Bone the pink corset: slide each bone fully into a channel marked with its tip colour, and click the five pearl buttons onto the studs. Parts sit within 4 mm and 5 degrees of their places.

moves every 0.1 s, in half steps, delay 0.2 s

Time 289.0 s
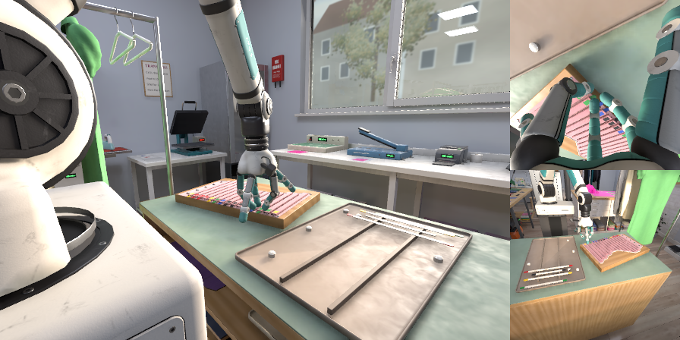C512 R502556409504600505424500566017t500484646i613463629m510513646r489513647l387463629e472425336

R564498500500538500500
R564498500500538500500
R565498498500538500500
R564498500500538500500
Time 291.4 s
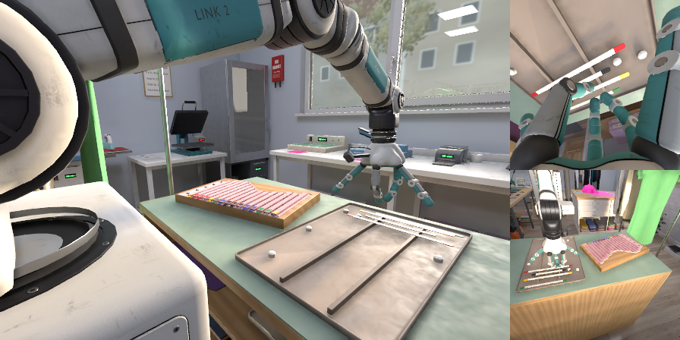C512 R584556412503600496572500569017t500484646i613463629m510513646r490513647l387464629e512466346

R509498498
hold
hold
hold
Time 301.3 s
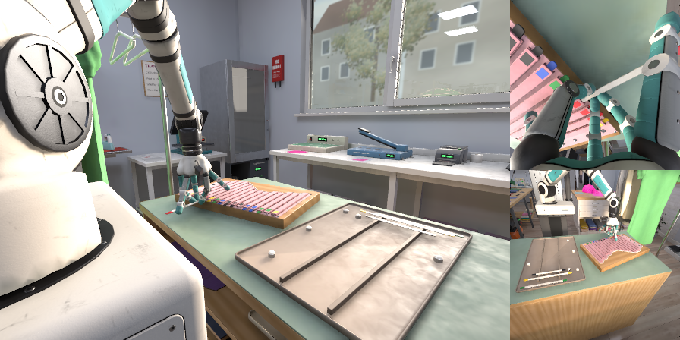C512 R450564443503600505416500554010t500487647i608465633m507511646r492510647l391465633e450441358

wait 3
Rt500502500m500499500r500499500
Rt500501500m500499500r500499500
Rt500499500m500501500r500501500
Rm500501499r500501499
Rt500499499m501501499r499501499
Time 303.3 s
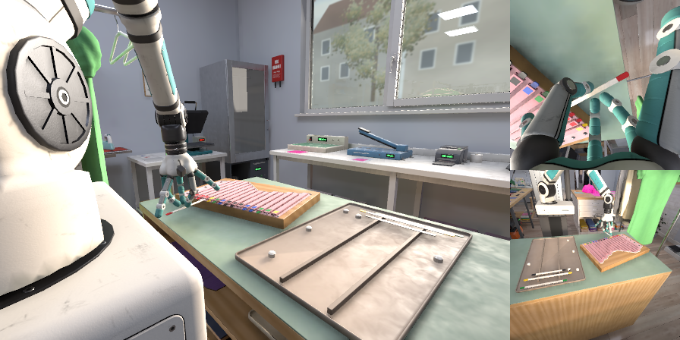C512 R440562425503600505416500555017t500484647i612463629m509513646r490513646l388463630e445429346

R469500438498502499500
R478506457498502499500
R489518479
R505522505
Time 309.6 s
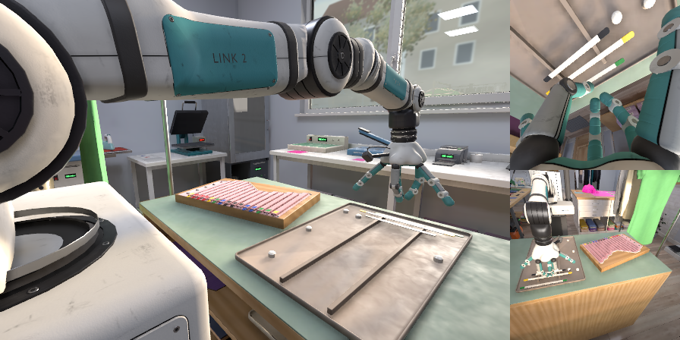C512 R596555414507600499576495565017t500484647i612463629m509513646r490513647l388463629e517480347

hold
R486510482498500501500
R474524464
R464536449497502503500
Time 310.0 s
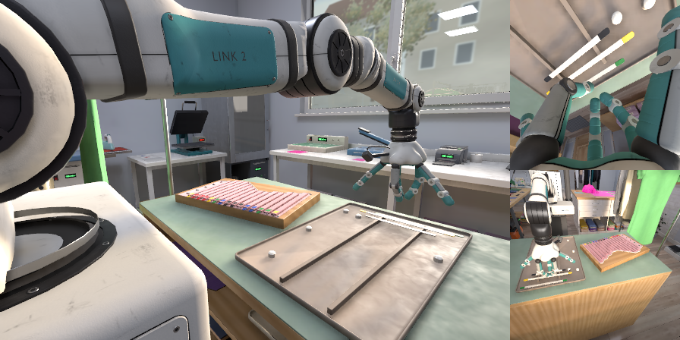C512 R595556413506600499576496565017t500484647i612463629m509513646r490513647l388463629e516478346

R459542442497502505500
R468546455497500505500
R482540475
R489530487
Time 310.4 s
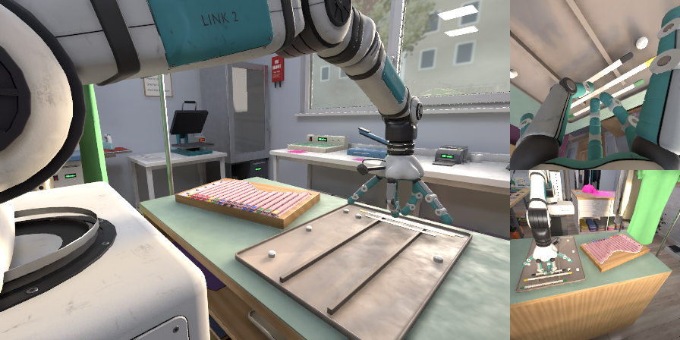C512 R588565403504600496577499564017t500484647i612463629m509513646r490513647l388463629e514465343

R492514492
R496502493
hold
R499498498
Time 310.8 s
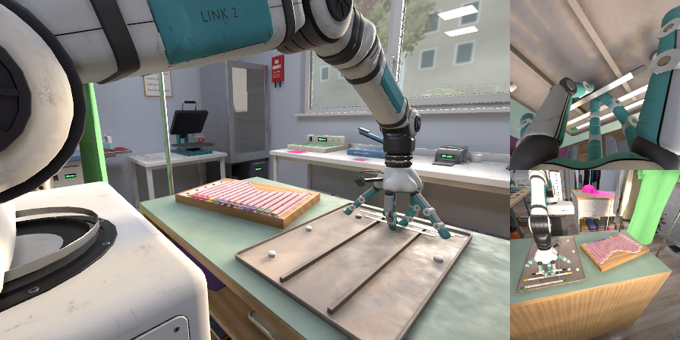C512 R586569401503600496577500564017t500484647i612463629m509513646r490513647l388463629e514464342

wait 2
R501498498
hold
Rt500502500m500499500r501498500
Rt500505500m498496500r503495500
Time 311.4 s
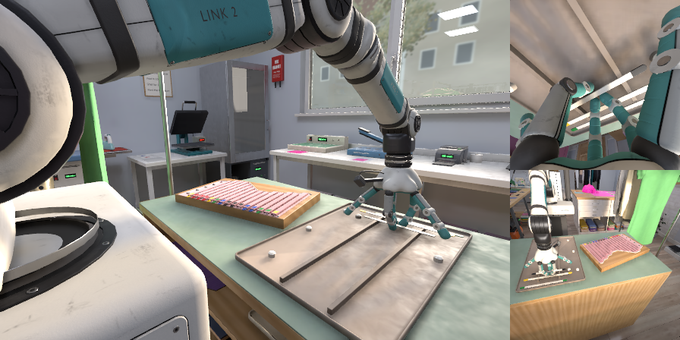C512 R586569401503600496577500564017t500484647i612463629m509513646r490513647l388463629e514465343

Rt500505500
Rt500505500m497496500r504495499
Rt500501499m499499500r501498499
Rt500503498i498501502m499499499r502497498l502501502
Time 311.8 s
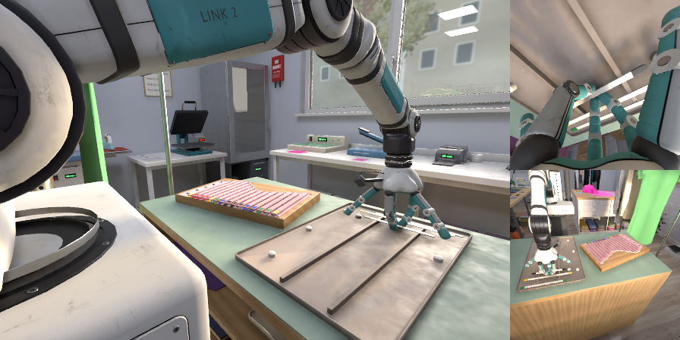C512 R587569401503600496577500564010t500487648i612463629m508511647r493510648l388463629e514465343

Ri496501504l504502504
Ri495502504l505502504
Ri496501504l504502504
hold
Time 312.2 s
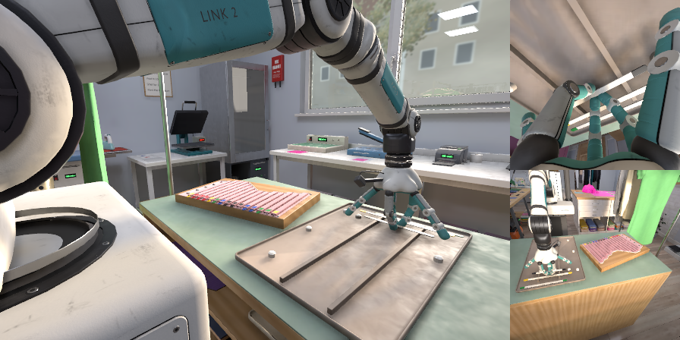C512 R587569401503600496577500564010t500487647i609464632m508511647r493510647l391465632e514465343

R499494498i498501501m499498499l502501502
R499474498i499500500l500500499
R494452498500498500500
R471444499500488500500i500500501r501498499l500499500
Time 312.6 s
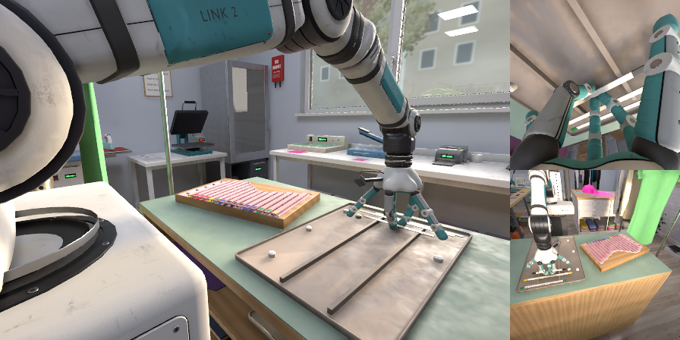C512 R586567401503600496577500564010t500487647i606466635m508511647r493510647l394466635e514463342

R448450501500476500500
R429466502500468500500
R421486502499464502500i500501500l500500499
R417496503499462502500i502500498
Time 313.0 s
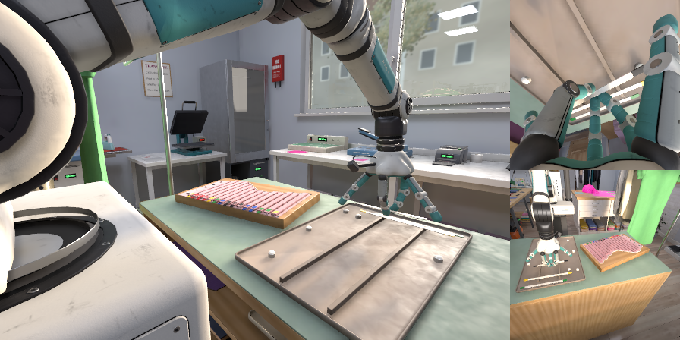C512 R577558402504600497566500575010t500487647i606465635m508511647r493510647l393465634e507451341

R417498503499462502500
R415498503499462502500i499500500l497499497
R417498501501464502500
R417498501502464501500
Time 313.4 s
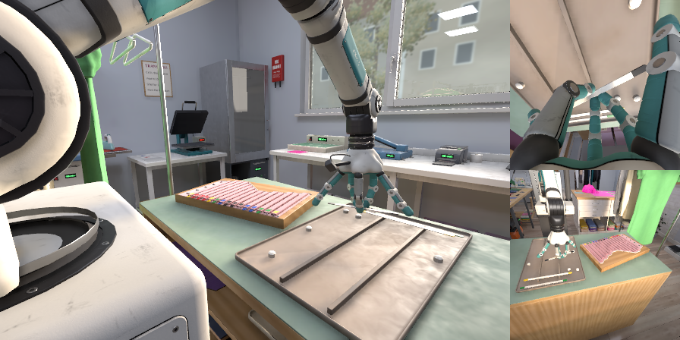C512 R559558403504600498542500591010t500487647i607466634m508511647r493510647l396466637e498441340

R417498503500462500500
R417498503499462502500
R418496504499462502500
R417496503499462502500
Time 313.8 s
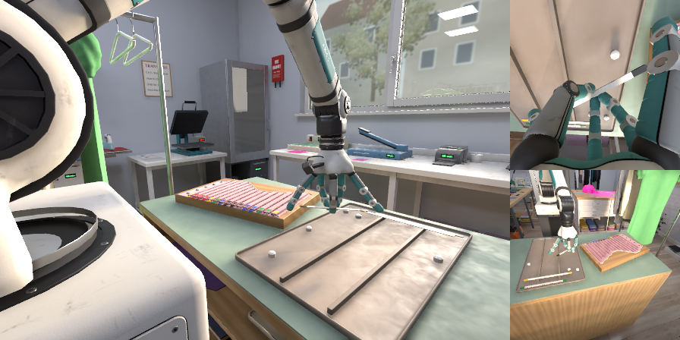C512 R541558404505600499516500599010t500487647i605466635m508511647r493510647l396466637e489434339

R417498503499462502500
R417498503501462502500
R417498503502462501500
R417498501500462500500
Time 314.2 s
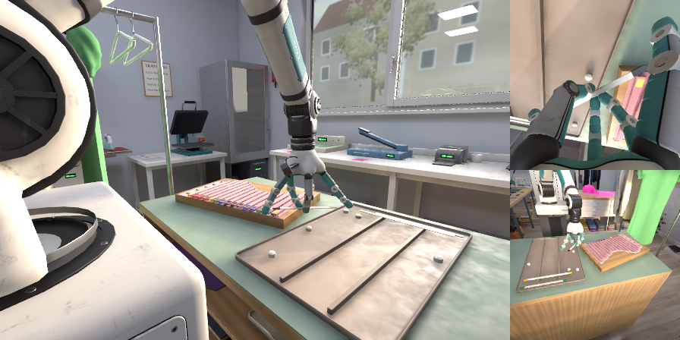C512 R524558406504600500488500599010t500487647i605466635m508511647r493510647l396466637e481429338

R418498504499464502500
R418498504499464502500
R418498504499462502500
R417498501500462500500
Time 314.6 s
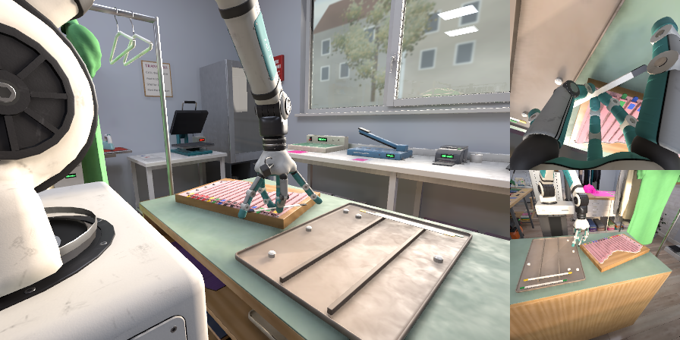C512 R506558407504600501461500592010t500487647i605466635m508511647r493510647l396466637e473426337

R417496501500462500500
R417496503499462502500
R418498504501462502500
R421506502501464502500
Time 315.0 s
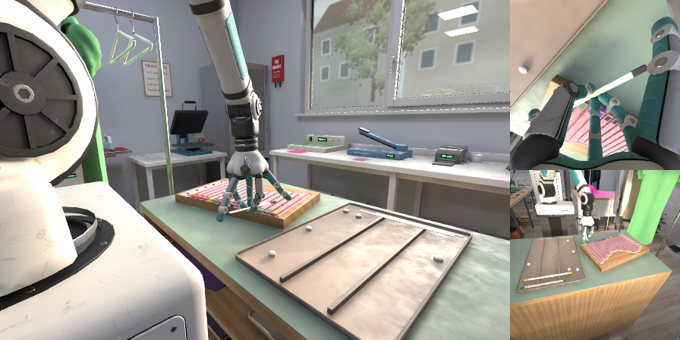C512 R488557408503600502437501577010t500487647i605466635m508511647r493510647l396466637e466423337

R425512501499468502500
R444512502499474502500
R463508501500480500500
R480504499
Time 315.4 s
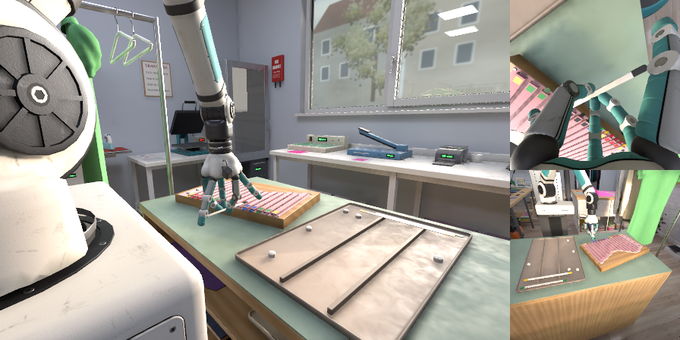C512 R473560409502600502420500560010t500487647i605466635m508511647r493510647l396466637e460423338

R490502497
R497500497
hold
hold
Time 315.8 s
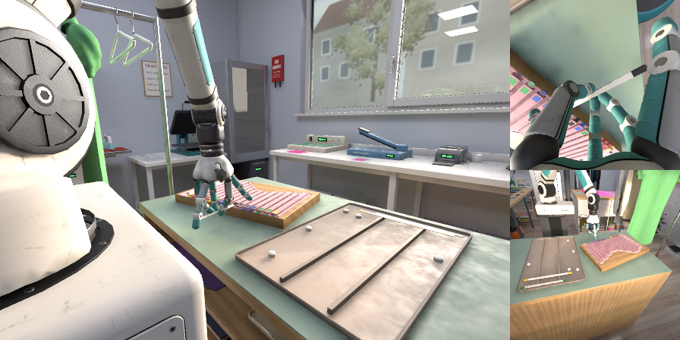C512 R470561409502600503418500557010t500487647i605466635m508511647r493510647l396466637e459424338

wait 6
R501498498
hold
hold
R501498498
hold
hold
R501504498500496500500
R500512500
R500518500502498501500
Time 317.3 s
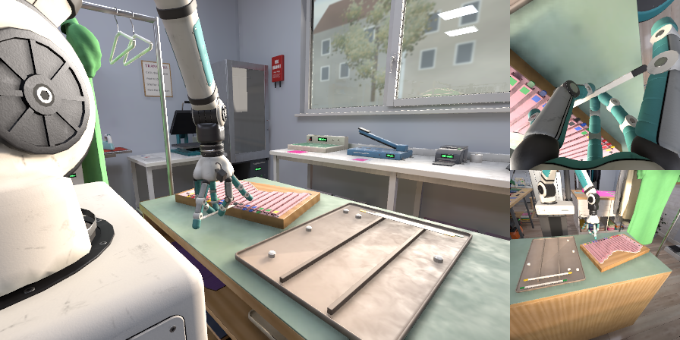C512 R470561410502600503417500556010t500487647i605466635m508511647r493510647l396466637e459424339

R502520501
R505512503
R509502513
R515496521
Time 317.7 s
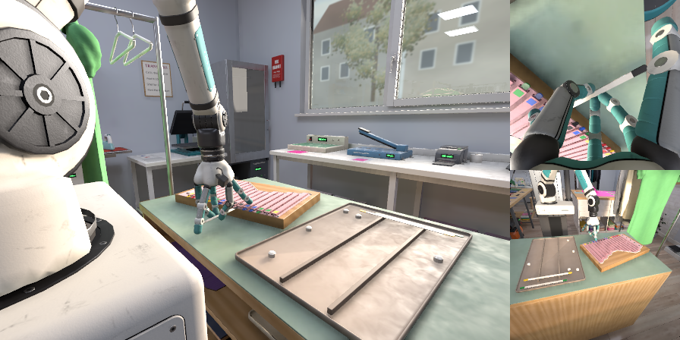C512 R471565410502600503416500555010t500487647i605466635m508511647r493510647l396466637e460426341

R520496526502498499500
R525496531
R526496536502500499500
R523496531
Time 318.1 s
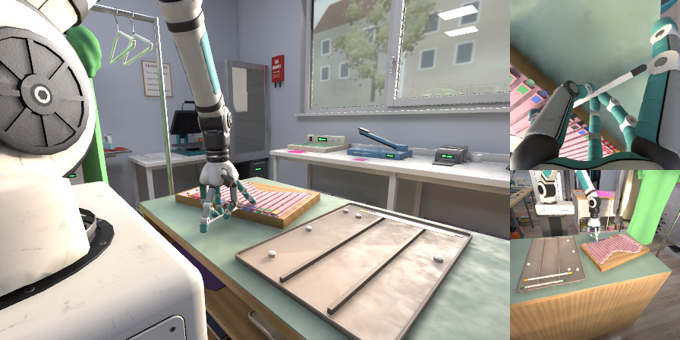C512 R474565415502600504416500554010t500487647i605466635m508511647r493510647l396466637e461428344

R518496525
R511498515
R507498506
hold
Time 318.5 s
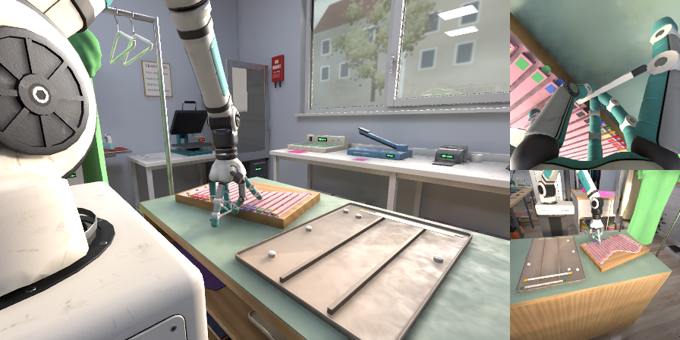C512 R479564422502600504416500554010t500487647i605466635m508511647r493510647l396466637e463431347

hold
hold
hold
hold
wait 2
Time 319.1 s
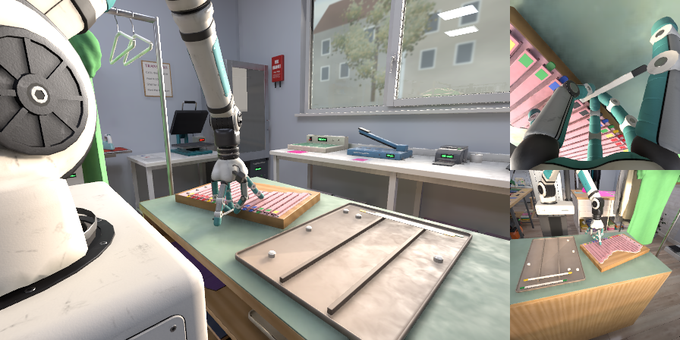C512 R479564423503600505416500555010t500487647i605466635m508511647r493510647l396466637e463431347

Rt500502499m500499499r500499499l497499498
Rt500501500m500499500r500499500l499500500
Rt500499500m500501500r500501500
Rt500499500m501501500r500501500l501500501
Rt500499500m501501500r499501500
Rt500498500m501502500r499501500
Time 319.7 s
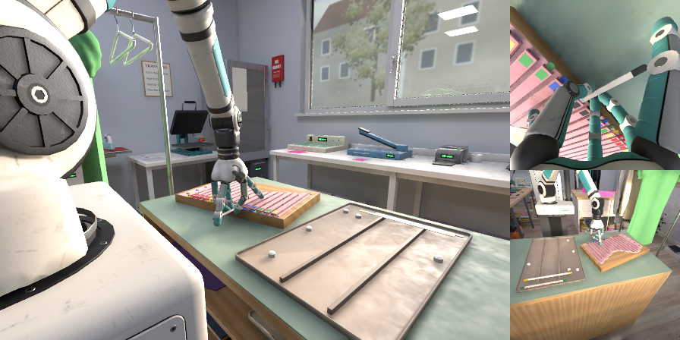C512 R479564423503600505416500555011t500486647i605466635m508511647r492511648l396466637e463431347

Rt500497500m501502500r498502500
Ri503499498r498502500l496499497
Rt500499499i505498496r499502499l494498495
Ri506498496l494498495
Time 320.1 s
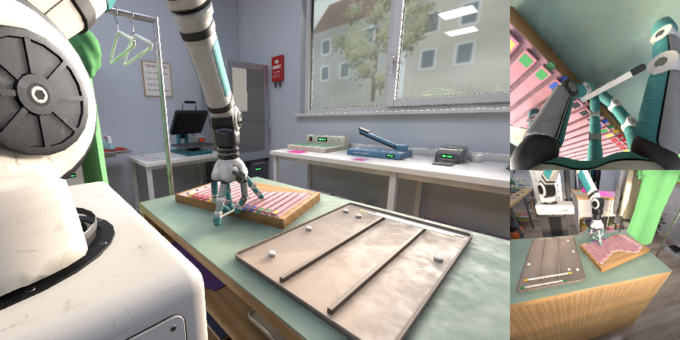C512 R479564423503600505416500555016t500484647i605466635m509513647r491512647l396466637e463431347

R496492491i504498496l495499495
R487482480i503499498
R477478461l497499497
R470486441500502500500l498499498
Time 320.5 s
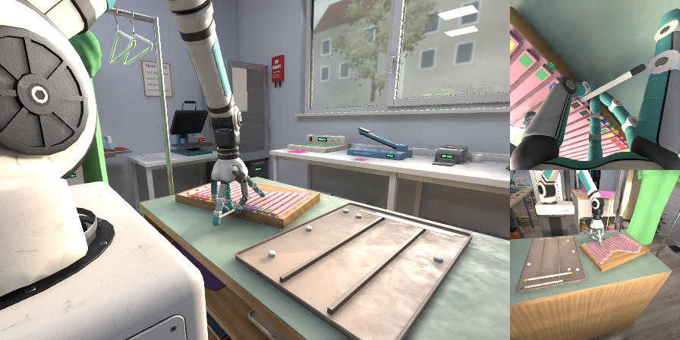C512 R479564422503600504416500555017t500483646i611464631m510513647r491514646l391464632e463430345

R467494427
R464498423500502500500l496499496
R467500427r500499500
R471500437500502500500i500500499
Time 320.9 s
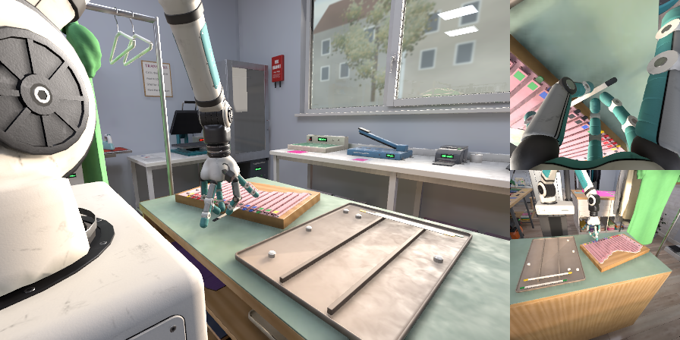C512 R472561409503600505417500555017t500483646i612463630m510513647r491514647l391464633e459423337

R481506456l497499498
R491518479i501500499
R505522505l496499496
R521512530l498499498
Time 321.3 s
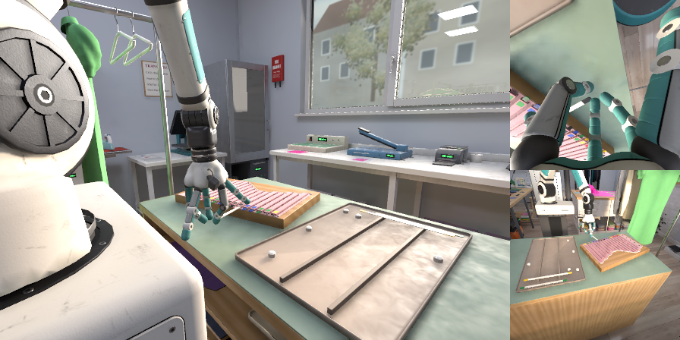C512 R467563398503600505417500556017t500483646i612464629m510513647r491513647l390464632e457420333

R536500551
R550496569
R554496572r499500500
R547496566
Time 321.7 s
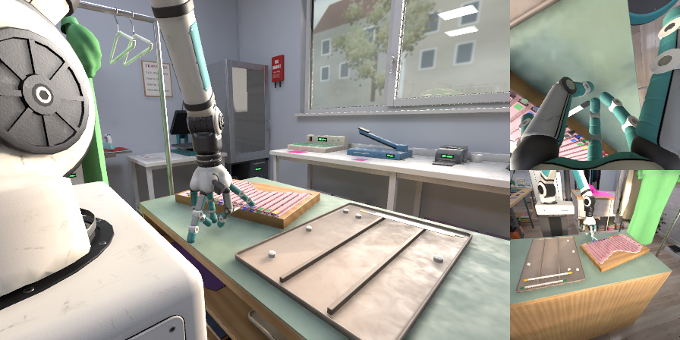C512 R472565406503600505417500556017t500483646i613463629m510513647r491513646l387463629e461425340

R534496550
R523496533
R512498516
R505498503
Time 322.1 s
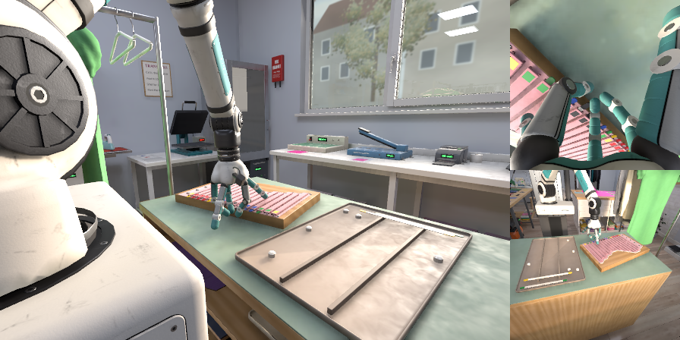C512 R481565419503600504417500556017t500483646i613463629m510513647r490513646l388463629e464430346

hold
hold
R496478493r497500501
R495458486500502500500
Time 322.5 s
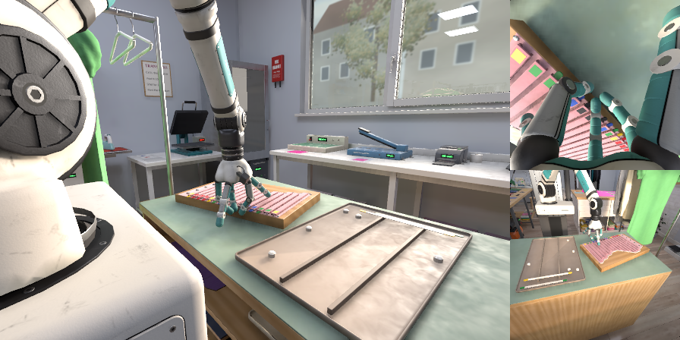C512 R482565421503600505417500556017t500483646i613463629m510513647r492513646l388463629e465431346

R518452486500512500500
R550462492499524502500r501500500
R571476498501532502500r501500500
R581490498501536502500
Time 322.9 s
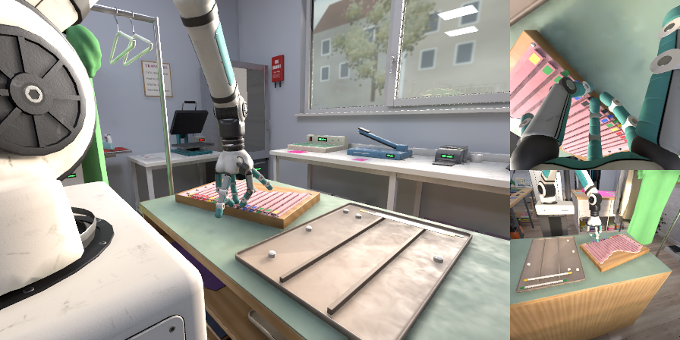C512 R487556419503600504423499563017t500483646i613463629m510513647r490513647l388463629e466427342

R583496497502538501500
R582498496502538501500
R581498498502538501500
R583496499502538501500
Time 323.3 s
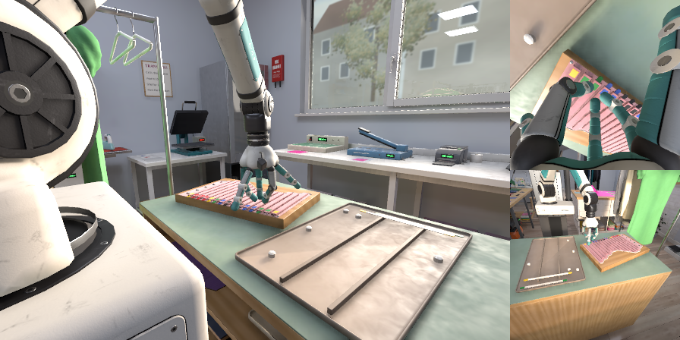C512 R504555419503600505443497582017t500483646i613463629m510513647r491513647l388463629e473429342

R583496497502538501500
R582496496504538501500
R582498496502538499500
R582498496502538499500
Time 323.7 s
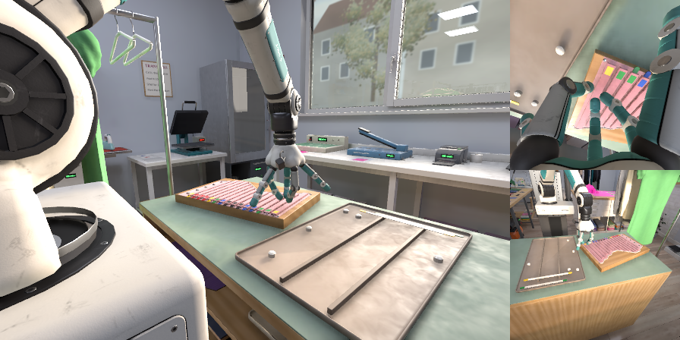C512 R522555419503600506468495595017t500483646i613463629m510513647r491513647l388463629e481433342

R581496498502536499500
R583496499504538499500
R583496499502538499500
R583496497502538499500
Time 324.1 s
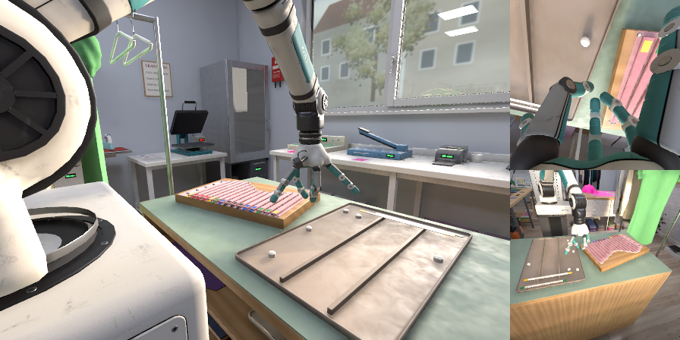C512 R540555419505600506495494600017t500483646i613463629m510513647r491513647l388463629e489438343

R582496496502536499500
R582498496504538499500
R581498498504538499500
R581496498502538499500
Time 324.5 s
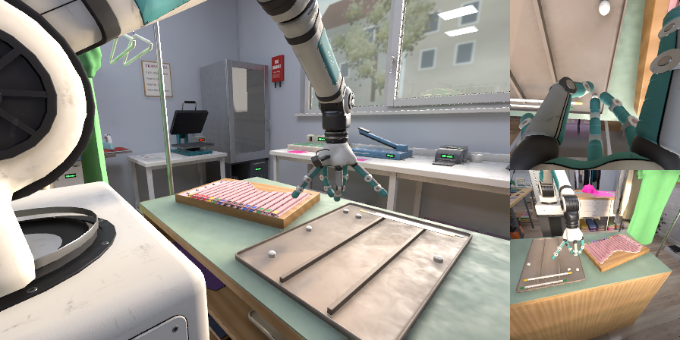C512 R557555419507600506523492597017t500483646i613463629m510513647r491513647l388463629e497445344

R581496498502536499500
R583496497502536499500
R581498498502538499500
R581498498503538497500
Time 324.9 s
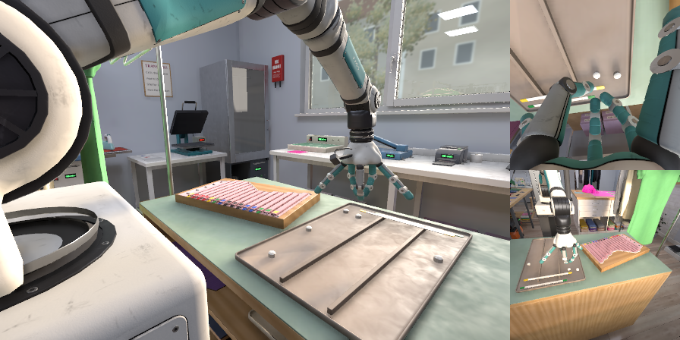C512 R575554419509599506549491587017t500483646i613463629m510513647r491513647l388463629e505455346

R579498498503536497500
R575496497503534497500
R556496498501526498500
R536498497501518498500
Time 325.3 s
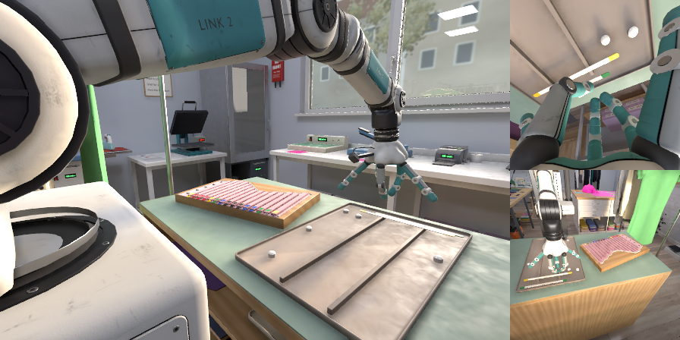C512 R592554420511599505570489571017t500483646i613463629m510513647r491513647l388463629e513471347

R517498498501510498500
R507496498
R501498496
R501498496
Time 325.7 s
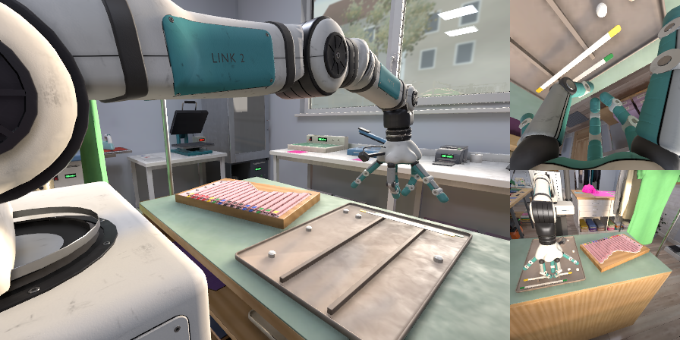C512 R597554420512599503576489564017t500483646i613463629m510513647r491513647l388463629e515481348

hold
hold
hold
hold
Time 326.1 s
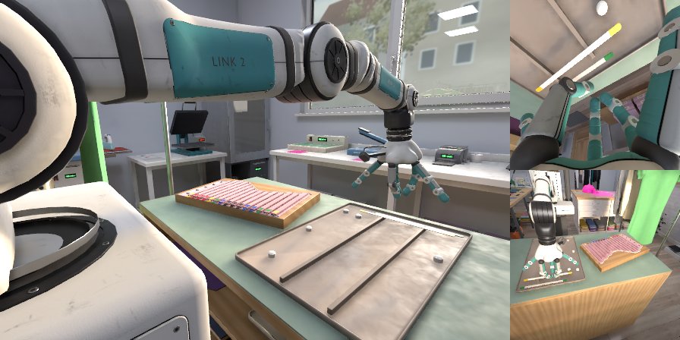C512 R598554420512599503576488564017t500483646i613463629m510513647r491513647l388463629e516482348

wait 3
R497498495
hold
hold
R491510479499500504500
R485526461496500507500
R481538446491500510500
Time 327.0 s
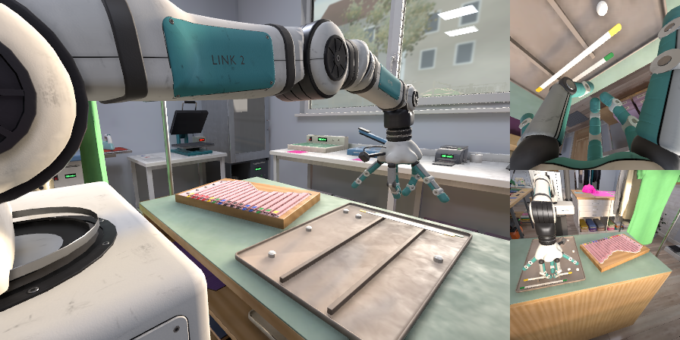C512 R597554419512599503576489564017t500483646i613463629m510513647r491513647l388463629e516479347

R479548439489500512500
R483548452492500508500
R491542473497500505500
R495528488
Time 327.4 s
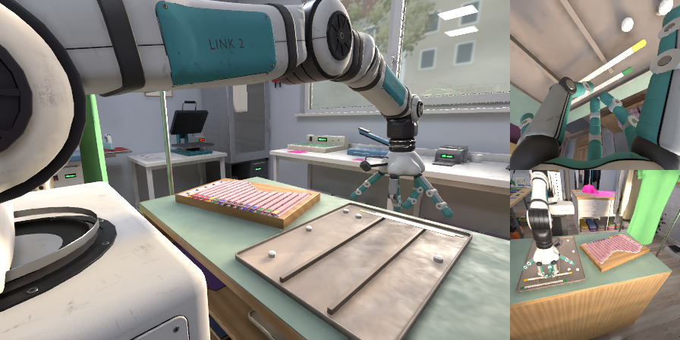C512 R593564408505600497576498565017t500483646i613463629m510513647r491513647l388463629e516474345

R498516493
hold
hold
R501496498
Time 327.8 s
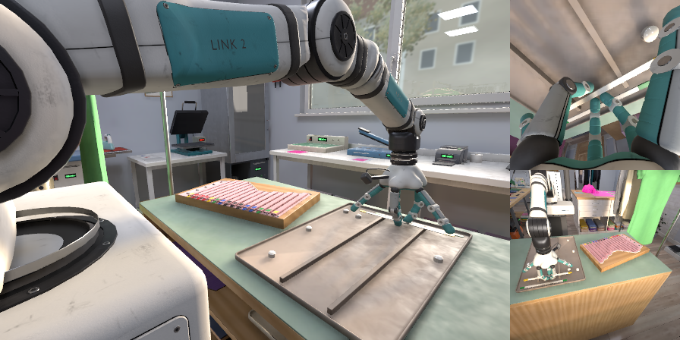C512 R593569406503600496576500565017t500483646i613463629m510513647r491513647l388463629e517476345

hold
hold
R499498498
Rt500501500m499498500r501498500
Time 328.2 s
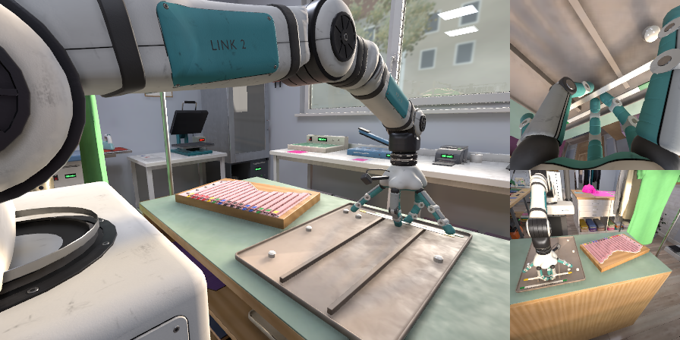C512 R593569406503600496576500565017t500483646i613463629m509513647r491513647l388463629e517476345

Rt500504500m497496500r503496500
Rm497496500r503496500
Rt500505500m497496500r503495500
Rt500499500m497495500r503495500
Rt500502499i499500501m498498499r502498499
Rt500503498i497501503r502498497l503501502
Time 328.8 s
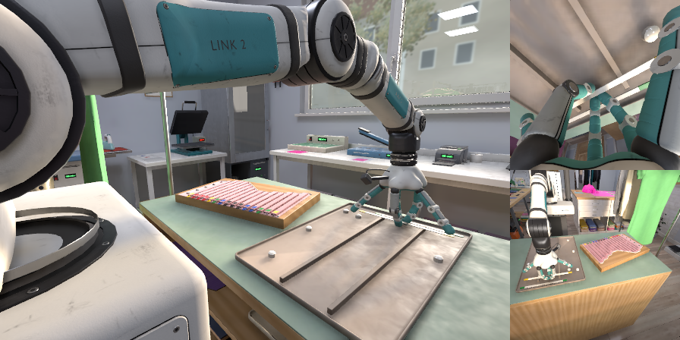C512 R593569407503600496576500565009t500486647i613463629m507510648r493510648l388463629e517476345

Ri495501504m499499498r501499498l504502503
Ri495502504l505502504
Ri496501504
R499494498
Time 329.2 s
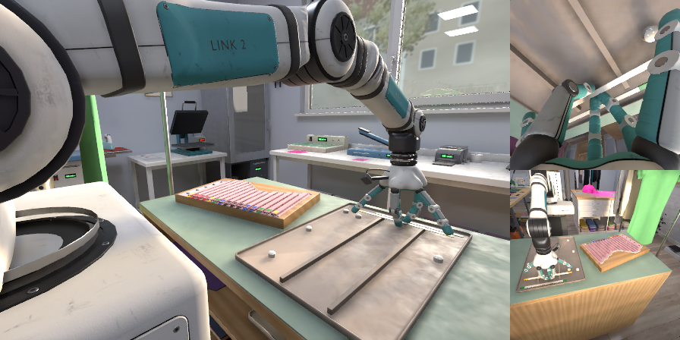C512 R593569406503600496576500565009t500486647i608465633m507510647r493509647l391465632e517476345

R499474498i498501502l502501502
R495452497500498500500i499500500r502499499
R475442492500488500500
R452450487500476500500i499500500
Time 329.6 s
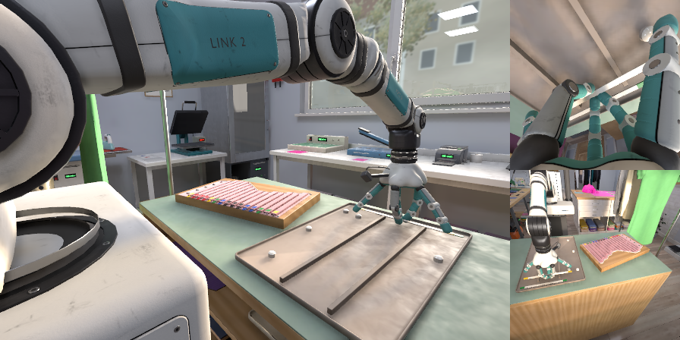C512 R593564407504600496576500565009t500486647i606466635m507510647r493510647l394466635e516473344

R438466486500468500500
R430486484499464502500
R428496483499462502500
R426498483499462502500
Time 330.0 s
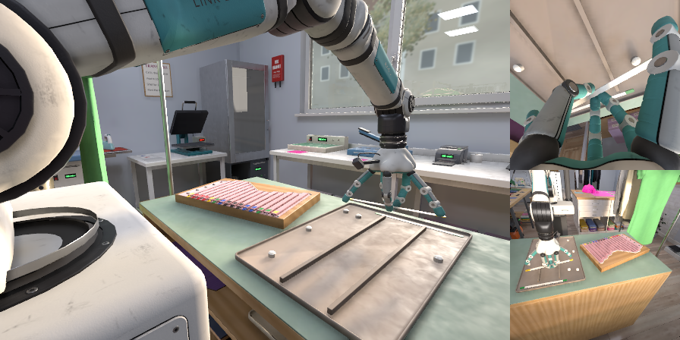C512 R580558404504600497560500580009t500486647i605466635m507510647r493510647l394466635e509455342

R426498483500464500500
R428498481500464500500
R428496483499462502500
R428496483499462502500
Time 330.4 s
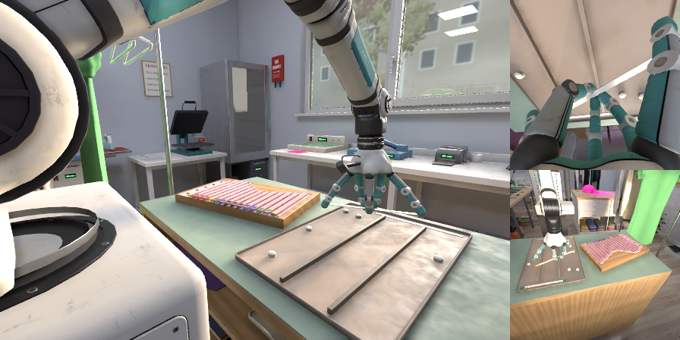C512 R565558401505600498536500593009t500486647i605466635m507510647r493510647l394466635e501443339

R426498483501462502500
R426498483501462502500
R428498483499462502500
R428498483500462500500
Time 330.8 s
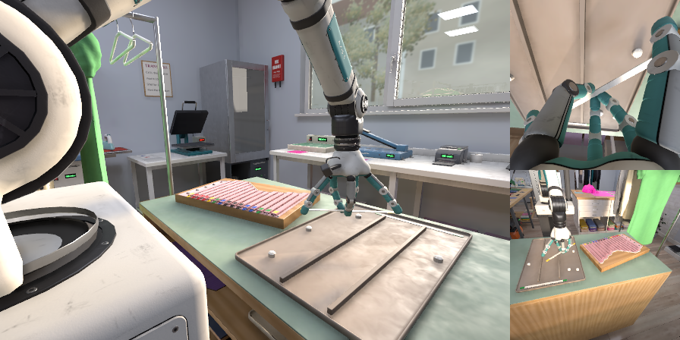C512 R549558398504600500508499600009t500486647i605466635m507510647r493510647l394466635e493434336

R428498481500464500500
R428498481499464502500
R428498483499462502500
R428498483499462502500
